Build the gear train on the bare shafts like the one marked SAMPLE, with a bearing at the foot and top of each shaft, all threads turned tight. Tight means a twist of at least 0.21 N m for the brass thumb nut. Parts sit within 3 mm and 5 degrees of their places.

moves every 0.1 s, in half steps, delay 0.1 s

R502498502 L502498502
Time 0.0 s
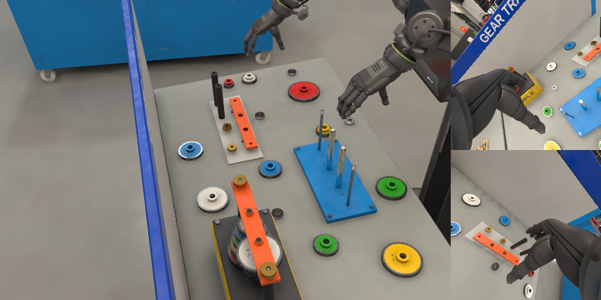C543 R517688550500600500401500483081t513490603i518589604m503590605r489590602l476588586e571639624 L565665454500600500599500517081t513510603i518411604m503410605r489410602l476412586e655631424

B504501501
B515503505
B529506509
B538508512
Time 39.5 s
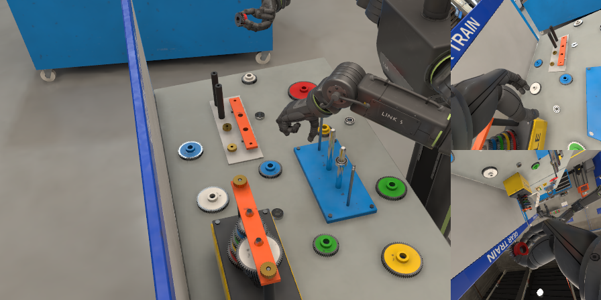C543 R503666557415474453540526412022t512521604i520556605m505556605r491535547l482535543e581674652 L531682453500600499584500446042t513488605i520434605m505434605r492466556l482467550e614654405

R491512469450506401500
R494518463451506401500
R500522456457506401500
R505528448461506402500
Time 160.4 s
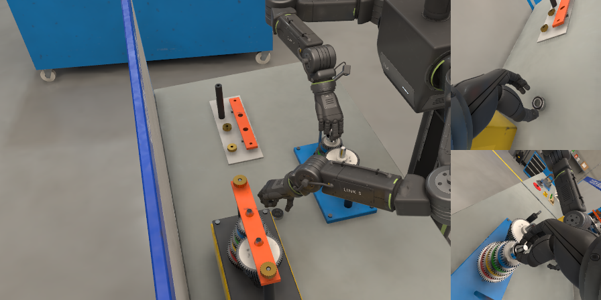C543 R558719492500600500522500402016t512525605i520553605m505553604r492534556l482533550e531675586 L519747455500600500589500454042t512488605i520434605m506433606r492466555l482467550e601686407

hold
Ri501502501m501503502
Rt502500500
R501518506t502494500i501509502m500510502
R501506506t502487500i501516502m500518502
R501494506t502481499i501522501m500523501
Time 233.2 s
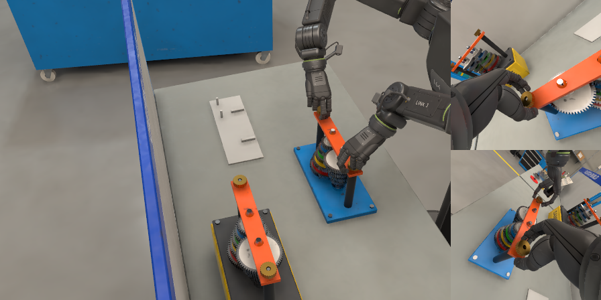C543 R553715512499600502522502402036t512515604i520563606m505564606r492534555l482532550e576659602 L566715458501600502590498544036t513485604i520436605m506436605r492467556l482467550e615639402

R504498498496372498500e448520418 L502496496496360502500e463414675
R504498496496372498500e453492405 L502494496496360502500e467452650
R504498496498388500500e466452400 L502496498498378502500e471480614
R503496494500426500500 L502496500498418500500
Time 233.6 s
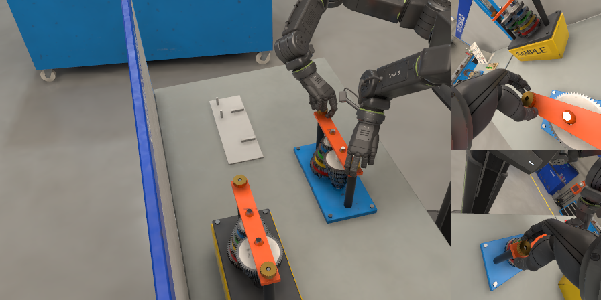C543 R554715513500600500581500442036t512515604i520563606m505564606r492534555l482532550e568663590 L566715458500600500532499595036t513485604i520436605m506436605r492467556l482467550e608624430

R502496496e492464457 L502498500
Re498484482 L504498500
hold
hold
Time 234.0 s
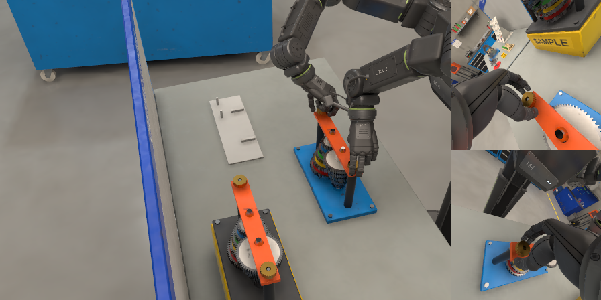C543 R554715512500600500593500462036t512515604i520563606m505564606r492534555l482532550e566656581 L566715458500600500507500600036t513485604i520436605m506436605r492467556l482467550e605623439

R502500500500504500500t500502500i500496500m500498500 L500500500500504500500t500499500i500502500m500501500
R502500500500508500500t500505500i500493500m500494500 L500500500500508500500t500495500i500505500m500504500
R502498500500514500500i500493500 L502498500500514500500i500505500
R502498500500524500500t500504500i500495500m500494500 L504498500500526500500i500505500m500504500
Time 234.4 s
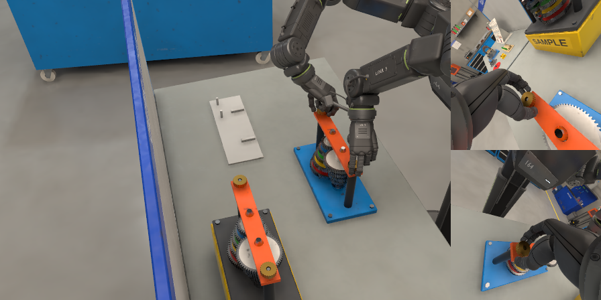C543 R554715512500600500592500460029t513518604i520559606m505560606r492534555l482532550e566656581 L565715458500600500509500600031t513483604i520439605m506439605r492467556l482467550e605623439

R502498500500554500500t500504500i500498499m500499499e518494540 L504498498500558500500t500497500i500505500m500504500
R502500502500586500500t501500500i499496499m500498499 L502498498502594500500t500497500m500504500
R500498500500610502500t501508498i499492498m500494498r500500499e540498580 L502498498500620500500t499500500i499501500m500499500e539502413
R502498500500622500500t501515496i498488497m499490497r500500497l500501498 L504500500500632500500t499492498i499504499m500502499r500500499l500500499e540524377
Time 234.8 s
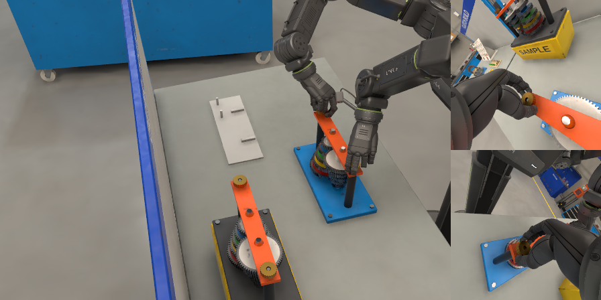C543 R554715512500600501574500433026t513520605i520558606m506559606r492534555l482532550e569655587 L565715458501600500544500590026t514481605i520444606m506442605r492467556l482467550e608621435

R500498500498626500500t502519494i498486496m499488496l501500498 L504500502502636500500t500484496i499507498m499506498r500500497l500500498e542564339
R500498500498626500500l501500498e548478561 L502500502502638500500t501480494i499510497m499509497e550604314
R500496500498624502500r500500498l501500498e541484548 L502500498502636502500i499511497r500500497l500500498e562630317
R500496498496620502500r500500498 L502498498502632504500t501481495i498512497m500510497l501500498e572634342
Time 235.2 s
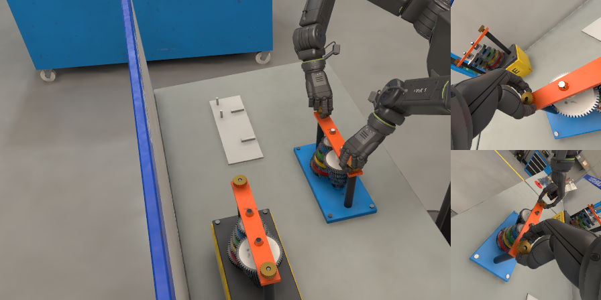C543 R554716513500600502512502401022t513523604i521557606m505557605r492534552l483533547e577652599 L566715458502600500594498533023t513478604i520444605m505442605r492467553l482467548e615629412

R502494498496618502500r500500498l500500498e519480514 L502498496502630504500r500500498e574614385
R502494498496616502500t500517494r500500498l500500498e504496502 L502500496500628502500t501481494r500500498l500500498e562590418
R500494500496616502500 L500500498502628502500i499512496r500500498l500500498
R498494500496618504500r500501498l500501498 L500498498502628502500e522568464
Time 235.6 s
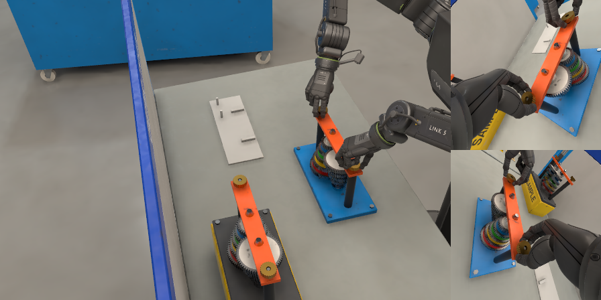C543 R554716513501600502448503415021t513523604i521556606m505557605r492534550l482533545e581649602 L566715458502600499592498461022t514478604i520443606m505442605r492467551l482467546e626647390

R498494498496620504500 L498498498504630502500t499482494r500499498l500500498
R498494498498624504500e461460410 L498498498504634502500
R500494498498624502500e472426379 L498498500506636501500
R500496498500626502500t501519494r499501499l500501499e491394350 L500498500506638499500
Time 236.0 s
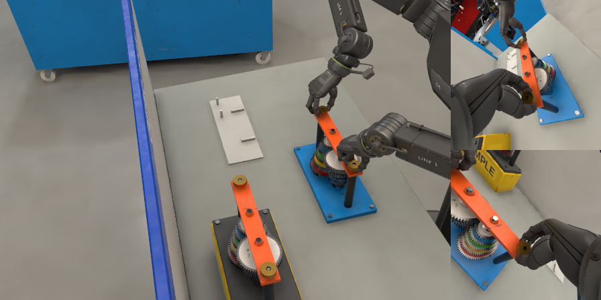C543 R554715512501600500406501467022t513522604i521556606m505556605r492535548l482534543e576647594 L566715458501600497541497409022t514478604i521443605m505442605r492466549l482467544e627658386

R500496500502626502500e519378329 L500498500506640499500r499499499l500499499e415532542
R500496500502626502500e542380319 L500498502504640498500e410516557
R500494502502624502500e546410336 L502498502504636498500e410474576
R500494502502620504500e537446365 L503500506504632498500e415398612
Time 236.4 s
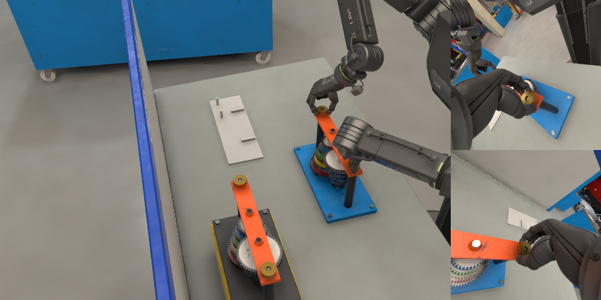C543 R554716512501600500407501537022t511521604i521555605m505556605r491536547l482535543e576629568 L566715458499600499464499407022t514477604i521443605m505442605r491465548l482466543e615663392

R502494502500602502500 L502498504502610498500r500499499l500499500e433354634
R502496502500566502500 L500496502500570498500e459378611
Rt505520494r500501499 L498496500i498509498
hold
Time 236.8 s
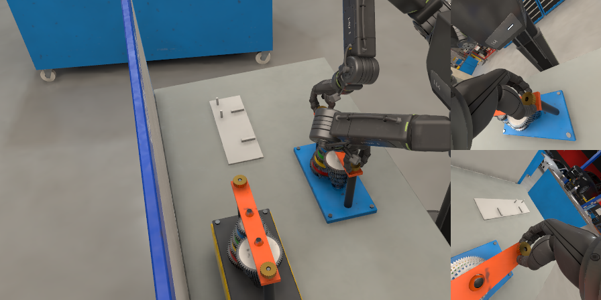C543 R553715512499600500438499578022t510521604i521555605m505556605r491536547l482535543e581623550 L566715458500600501420500441022t513479604i521445605m505444605r491464547l481465543e604646409

hold
Li498511497
hold
Rt505519494
R502494502
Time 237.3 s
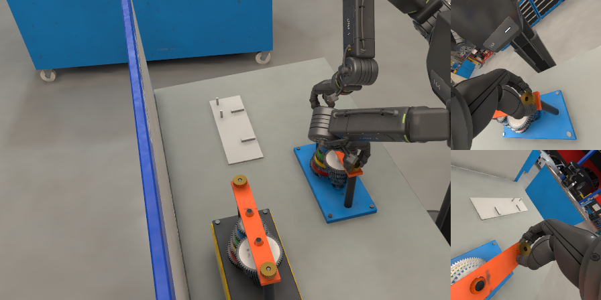C543 R554715512500600500440500580022t511521604i521555605m505556605r491536547l482535542e581623549 L566715458500600500418500443022t513478604i520444606m505443605r491464547l481465543e603643412

R502492504
hold
hold
R500494502500494500500t503517495i498491497m500493497 L500498502500492502500t499484495i499510497m500508497
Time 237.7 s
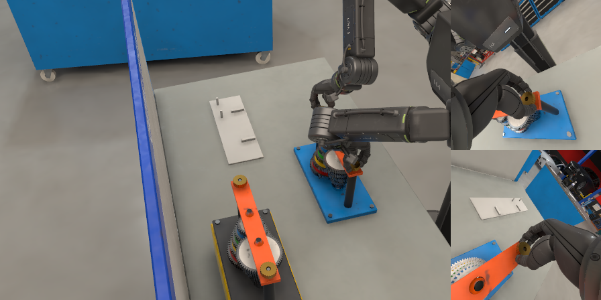C543 R554715512500600500440500580022t513521604i521555605m505556605r491536547l482535542e581623550 L566715458500600500418500443022t513478604i520444606m505443605r491464547l481465543e603643412

R500494502500480500500t501507499i499496499m500497499 L500498502500478500500t499493499i500504499m500504499e508510483
R500494502500446500500t499500500i500501500m500501500 L500498502500442500500t500501500i500499500m500499500e527530446
R500494502500414500500t500499500 L502498502500404500500e551550413
R502496502500390500500t500499499i500502500m500502500 L502498502500376500500t501502500i499498500m500499500e573562395
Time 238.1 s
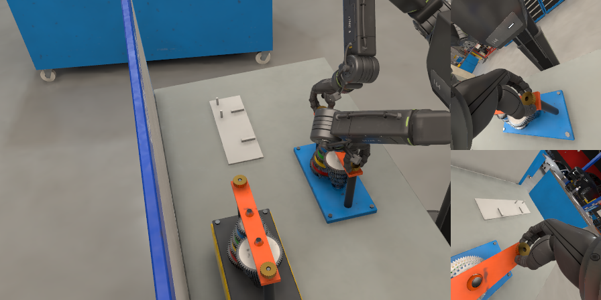C543 R553715512500600500431500572024t513519605i521555605m504556605r491536547l482535542e581622552 L566715458500600500425500433024t512479604i521443606m505441605r491464547l481465543e605644409

R506500501500378500500i500503500m500503500e486528623 L502498500500364500500t501502500i499498500m500498500e586560398
R506500503500374500500t499498499i500506500m500505500e473566656 L502496502502360500500t501504500i499496500m500496500e588540418
R504500502498374500500t499496500i500507500m500506500r500500501l500499503e468606680 L500496504502360500500t500504500i500494499m500495499r500502502l500500502e584514440
R502500504498376500500t499498501m501504500r500498505l501498503e478632681 L499496506504362502500r500502505l501502504e574486461
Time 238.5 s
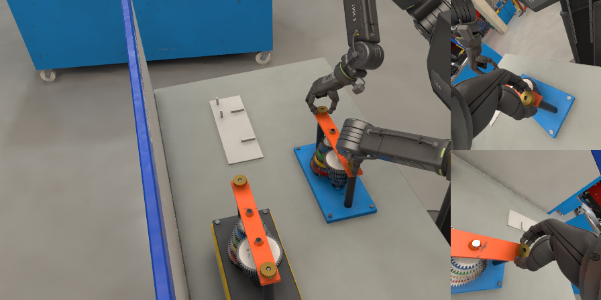C543 R554714512501600501401501515030t513517604i521559605m504560605r491536547l482535542e580625569 L566715457500600498489498401031t513482604i520439606m505438606r491464547l481465543e618653393

R501500506498378502500r500499504l500499505e498624659 L502496504504366502500i500498499m500499500r500501504l501503504
R501498506498386504500i499501500r500498505l500499503e514604626 L504494504504374502500i500501500l501501504e537434510
R501498506498392504500r500499504e521576593 L506494505504384500500r500500502l500500502e515456512
R500500504498396502500r500499504l500500501 L506496505502386500500m500501500e494504499
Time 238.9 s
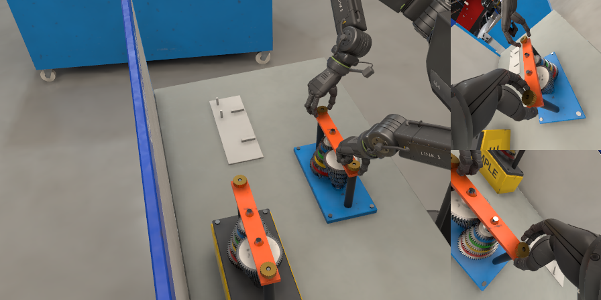C543 R554715512501600501414501448036t512515605i520564605m505563605r492535551l482533547e578644595 L565715457500600498561498421037t513484604i520435605m505435605r491466551l482467547e628646390

R500500500498390500500r500500502l501500501e510550543 L500498502502378502500r500500502l500500501e468528503
R498500498498382500500r500500501l501500501 L494496499501368506500r500500502
R498498500496376500500l501500501 L494494499501360506500e422482557
R498496500496374500500l500500501 L496494502499358506500r500500502l500500501e412436598
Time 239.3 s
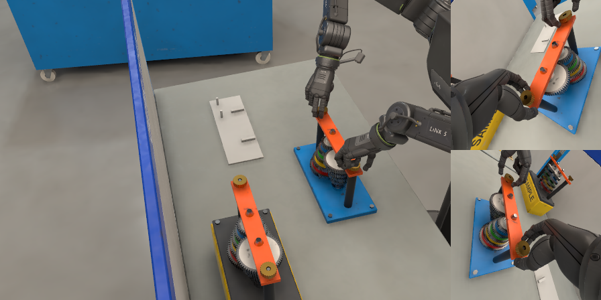C543 R554715513500600502461502408036t512515605i520564605m505563605r492534555l482533548e580652604 L566716458503600499597497477036t513485604i520436605m505436605r492466554l482467549e625647391

R502496500494374499500l500500501 L500496504498360504500e416396640
R504496498494372499500l500500501 L500496502496360504500e431378674
R504498498496372498500 L502496498496358502500e453380694
R504498498496372498500e448522418 L501496494496358502500e462416677
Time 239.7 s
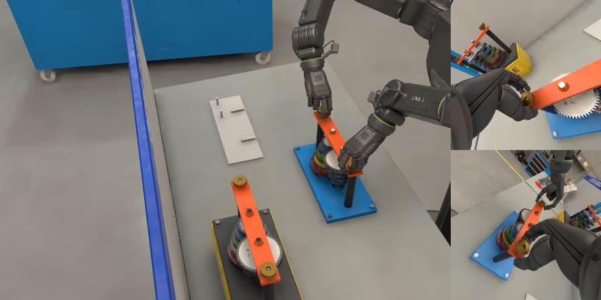C543 R553715513500600502530502405036t512515605i520564605m505563605r492534555l482533549e575661600 L566715459501600501585498553036t513485604i520436605m505436605r492466555l482467550e612634410

R504498496498374500500e453494407 L500494496496360502500e467454648
R505498494498388500500e466450400 L502496498498374502500e471482612
R504496496500424500500e481442424 L504496500498414500500
R502496498 L504498500500456500500
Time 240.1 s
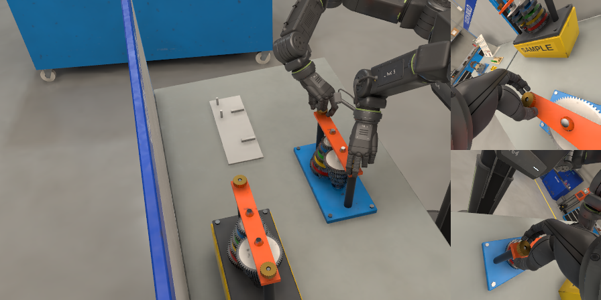C543 R553715513500600500585500448036t512515605i520564605m505564605r492534555l482533550e567661586 L565715458500600500522500597036t513485604i520436605m505436605r492466556l482467550e606623435

hold
hold
hold
R502500498500504500500t500502500i500498500m500499500 L500500500500504500500t500499500i500501500m500501500
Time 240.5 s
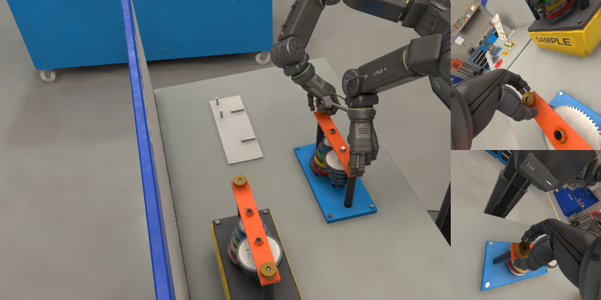C543 R554715513500600500593500463036t512515605i520564605m505564605r492534555l482533550e566655581 L566715458500600500503500600036t513485604i520436605m505436605r492466556l482467550e605623439

R502500498500508500500t500506500i500495500m500495500 L502500498500508500500t500496500i500505500m500505500
R502500498500514500500i500495500m500495500 L502498498500514500500
R502498498500526500500t500506500i500494500m500495500 L502498500500526500500t499496500i500505500m500505500
R502498498500556502500t500505500i500499500m500500499e518492538 L502498500500560500500t499496500i500505500m500505500
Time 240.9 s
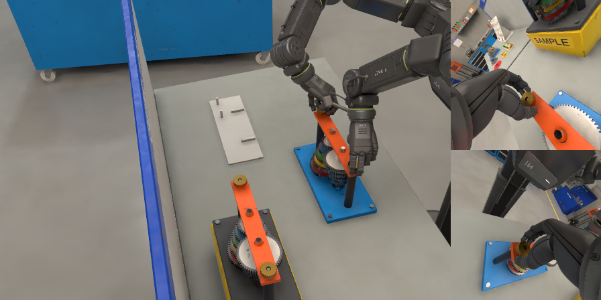C543 R553715513500600500591500459029t512519605i520560606m505560606r492534555l482533550e566656582 L566715458500600500507500600029t513482604i520440605m505440605r492466556l482467550e605623438

R502498500500586502500t501505499i500497499m500497499 L502500500500596500500
R502498500500610500500t502512497i499493498m500493498r500500498l500500498e541496578 L502498500500622500500t501494499i500502499m500502499r500500499e538500415
R502498500500620500500t503518494i499489497m499489497l501500498e546502583 L504498500500634500500t501486496i499504498m500506497r500500497l501500498e542520380
R502498500498624500500t503518494i498489497m499489496r500500497 L506498501502640500500t501479493i499508497m500508496e544562338
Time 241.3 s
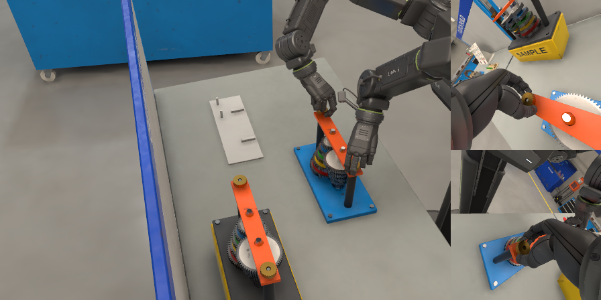C543 R553715513499600501568501426024t512523605i520559605m506560605r492534555l482533549e571654590 L565715458501600500550500587025t514481605i520444605m505443605r492466555l482467550e609621432

R502498498498624500500i498489497l501500498e548478561 L504498500502640502500t500481494i499508498e551604312
R502496498498624500500i498488497r500500498e544476547 L504498498502638502500t499481495i499510498m500510497r500500498l501500498e563632313
R504496498496620500500m500491497r500500498l500500498 L502498496502634504500t499482495r500500498e574634342
R504496498496618502500m500493498r500500498l500500498e521472510 L502498496502632504500r500500498l500500498e576608385
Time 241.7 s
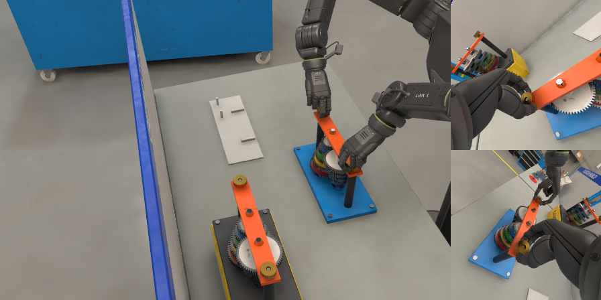C543 R553715513500600502503502400022t513523604i520559605m504557604r492534552l483533547e578652601 L566715459502600500597498525022t514478604i520444605m505442605r492466552l482467548e617634404

R504496498496614502500e504490498 L500498496500630502500m500511496r500500498l500500498e564588418
R502496498498614502500t501518494r500500498l500501498 L500498496502628502500
R500496498498616502500 L498498496504626502500t499482494r500500498l500500498e522568464
R498496496498618502500 L498498496504628502500
